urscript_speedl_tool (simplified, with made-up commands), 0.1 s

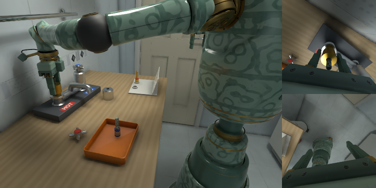R 361 206 1094, 0 100 0, 81 0 58, 110. L -334 306 629, 0 100 0, -7 0 100, 50. Base. Camera 409, 2 45 89, 100 -3 0

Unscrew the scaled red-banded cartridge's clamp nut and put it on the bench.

right: speedl(in_tool([0.000, 0.000, 0.000, 0.00, 0.00, 0.00]), a=5)
right: rq_move(0)
left: speedl(in_tool([0.000, 0.000, 0.000, 0.01, 0.00, 1.89]), a=5)
left: rq_move(140)
set_base([0.000, 0.000, 0.00])
